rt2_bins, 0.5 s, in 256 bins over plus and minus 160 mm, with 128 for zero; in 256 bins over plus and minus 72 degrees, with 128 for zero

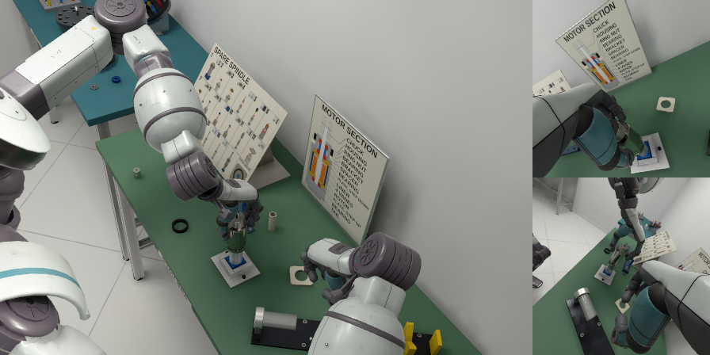R 639 -286 217, 0 1 -100, 4 100 1, 12, tips 24 35 133, 26 81 135, 9 55 93. L 591 -22 173, -2 -3 -100, -97 -24 2, 55, tips 22 -20 153, 33 -95 154, 9 -96 155. Base. Camera 162 -707 1143, 42 57 -70, 84 -54 7

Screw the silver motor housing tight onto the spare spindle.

0 128 128 128 128 128 128 228 128 128 128 128 128 128 128 128 128 128 128 128 129 128 191 136 128 128 128 128 128 128 128 128 128 128 128 128
